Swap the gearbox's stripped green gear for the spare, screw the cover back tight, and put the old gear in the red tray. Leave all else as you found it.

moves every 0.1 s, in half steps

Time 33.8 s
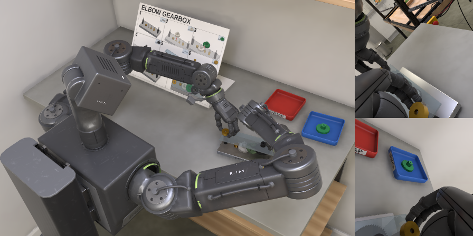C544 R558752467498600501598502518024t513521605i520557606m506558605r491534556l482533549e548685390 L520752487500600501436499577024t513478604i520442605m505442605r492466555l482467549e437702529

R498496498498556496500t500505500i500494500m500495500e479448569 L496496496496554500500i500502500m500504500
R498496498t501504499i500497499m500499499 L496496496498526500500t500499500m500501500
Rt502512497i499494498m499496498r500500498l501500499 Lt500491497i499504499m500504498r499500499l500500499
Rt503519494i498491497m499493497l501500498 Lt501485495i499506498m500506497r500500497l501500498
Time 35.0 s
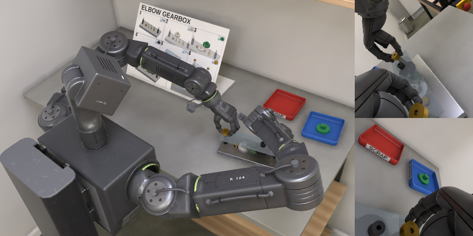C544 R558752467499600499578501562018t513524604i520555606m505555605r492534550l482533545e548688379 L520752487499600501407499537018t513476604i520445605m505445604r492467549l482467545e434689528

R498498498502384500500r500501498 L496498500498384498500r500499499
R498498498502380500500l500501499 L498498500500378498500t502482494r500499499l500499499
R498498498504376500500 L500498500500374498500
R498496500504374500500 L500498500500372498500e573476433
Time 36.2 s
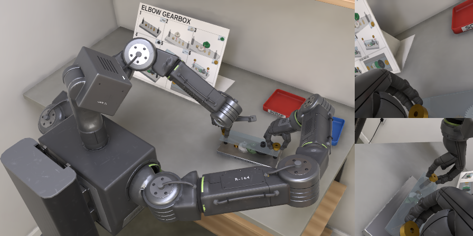C544 R558752466499600500410499543020t512524605i520556606m505556605r492535547l482535543e551699392 L520752487501600500506500400020t511478604i520445605m505445605r492465547l481465543e460671489

R496498500498556500500t501499500i500502500m500502500 L496500498500556502500t501501500i500497500m500497500e478512559
R498498500500590500500t501499500i500503500m500503500 L496500498500590502500i500497500m500497500e461532604
R496498500500614498500t500497500i500503500m500503500 L496500500500612500500m500499500e446544623
R496496500500626498500 L496498500498624498500
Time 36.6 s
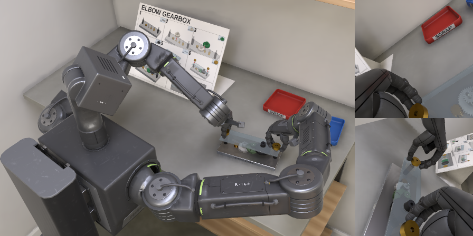C544 R558752466500600499432501574025t513522605i520559606m505559605r492535547l482535543e550697381 L520752487499600500469500405025t512480604i520442605m505442605r492465547l481465543e454675504

R496496500502626500500m501500500r500500501l500500501 L496498500498626498500
R496496500504622500500t500499500r500499505l500498504 L496498498498622498500
R494496500504618500500i500500499r500500504l500499503e492498473 L496498498498620500500t500501500r500501501
R494496502502620500500r500499502 L496498500498622500500m500499500r500501503l500500501
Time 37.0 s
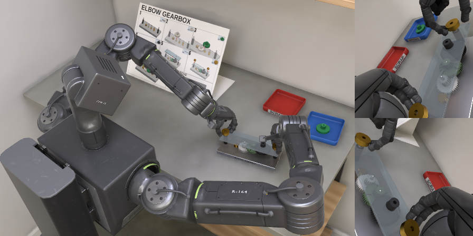C544 R558752466499600498512502599028t512519605i520560606m506560605r492535551l482533546e547694371 L520752487499600500408499461025t512480604i520442605m505442605r492465547l481465543e442679519

R498496504502622498500r500500502l501499502 L498500502498624498500i500499500l501502503
R500496504502622496500l501499503 L498498502498620498500
R498496504502618496500r500500502 L500496502498616496500r500500502l501501502e481590541
R498496502502618496500r500500502e506462591 L502496500496616498500l500500501
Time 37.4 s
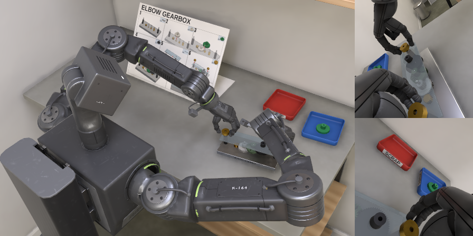C544 R558752466498600500577502564028t512519605i520560605m506560605r492534553l482533549e548692377 L520752487499600502406498534027t512481604i520441605m505441605r492466550l482467546e435687527

R498496502500620498500t500502500i500498500m500497500r500499502l500500501e497440612 L500500502496620498500t501497500i500501500m501501500r500500505l500500504
R498496502498606498500t500505500i500496500m500494500e487430611 L498500500494608498500t501495500i500504500m501504500
R498496500498584498500t500505500i500496500e477430599 L496498498494586498500t501495500
R498496498498552496500t500505500i500496500 L496498496498552500500t500495500i500499500m500504500
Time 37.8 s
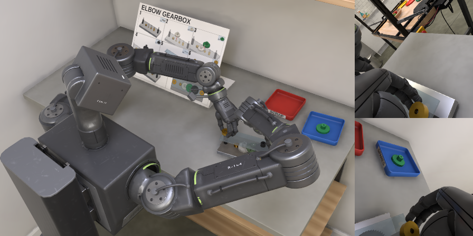C544 R558752467498600501600502504022t512522605i520557605m506556606r492533555l482532550e547681394 L520752487500600500447500585022t513478605i520443605m505444605r492466555l482467550e439704528

Rt500499500i500496500m500500499e488474537 Lt500498499i500501500m500501500
R498496498498508498500i500498500 L496498498500506500500t500490497i499505499m500504498r500500499l500500499
Rt501509498i499497499m499495498 Lt501485495i499508498m500506497r500500497l501500498
Rt502517495i498495498m499492497r500500498l500500498 Lt500488497i499505499m500505498
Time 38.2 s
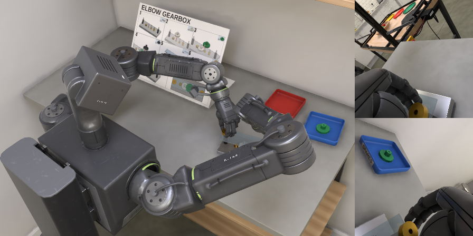C544 R558752466500600500600500493021t512521605i521555605m505555605r492533555l482533550e545678398 L520752487500600500456500590019t513476604i520444605m505445605r492466554l482467549e440705527

R496498500500496500500t502513497i499497499m500494499l501500498 L496498498500496500500t501486496i499505499m500506498l501500498
R498498500500460500500t502513497i499495499m500495499r500500497e500494474 L498498500502460500500r500500498l501500498
R498498500500418500500t502515496i499494498m500493498l501500498 L498498500502418500500t501485496i499506499r500500498
R496498500500392500500t502517495i499493498m500493497r500500498e517552397 L496498500502392500500t501484495i499507498m500507498r500500498l500500498
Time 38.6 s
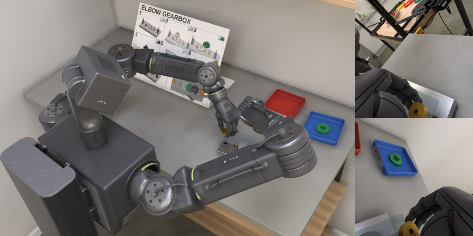C544 R558752467499600500599501515019t512523605i520555605m505554605r492533552l483533547e545678393 L520752487499600501437499578019t513476604i520444605m505445605r492466551l483467547e437701528

R496498500502384500500t502520494i499492498m500491497r500500498l500500498e520590385 L496498498500386498500t501482494i499509497m499508497r500500498l500500498
R498498500502384500500t502520493i499490497m500489496r500500498l500500498e511590393 L496498498498386498500t502481493m499509496r500500498e493408484
R498498498502386500500t502520493m500489495r500500498e502572416 L496498500498386498500r500500498l500499498e507446480
R498498500502384500500r500500498l500501498 L496498500498384498500i499507498m500508497
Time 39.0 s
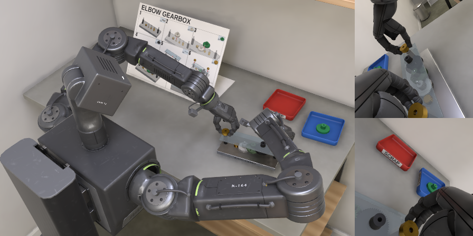C544 R558752466499600499564501577018t513524604i521555605m505554605r492533550l483533545e548692375 L520752487499600500402499518018t512475604i520445605m505445604r492466549l483467545e434686527

R496498500502380500500t501520493 L498498500500378498500i499508498r499499499
R498498500504376500500 L498498500500374498500e561482450
R498498500504376502500r500501499l500501499 L498498500502372498500e573472431
R498498500504374502500 L498498500502372500500e580464411
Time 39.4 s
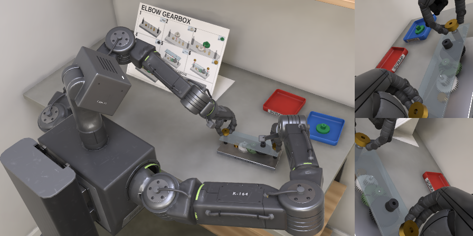C544 R558752466500600499494501600018t512525604i521556605m505555605r492533549l482534544e548696372 L520752487500600499416499445018t513475604i520444605m505445605r491465548l482466544e443682519

R496498502502374502500 L498498500502372500500t502482494r500499499l500499499e578472405
R494498502502372502500 L498498500502372502500e574462387
R494498502502372502500i498489497m499488496r499501499l500501500 L496498500502372502500e569452362
R494498500502394502500t500510497i499495499m500494498r500501500 L496496500502394502500t501490498i499504499m500504499e555458369
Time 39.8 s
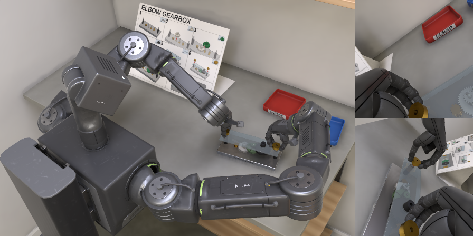C544 R558752467500600500425500566018t512525604i521555605m505555605r492534548l482535543e551699385 L520752487500600499480499402018t512476604i520445605m505446604r492465547l482465543e456675500

R494498500500434502500t501500500i500501500m501500500r500499500l500499500e502498564 L496496500502432500500t500499500i500499500m500499500r500501501l500501501e532478412
R494498500500482500500t500499500m501501500r500499500l500499500 L496498500500480500500t500500499
R496498500498524500500t501499500i500502500m500502500 L494498500500522502500t501500499i500497500m500498500e495504516
R496498500498560498500t500499500i500503500m500502500 L496498498500560502500t501501500i500497500m500498500e478514563
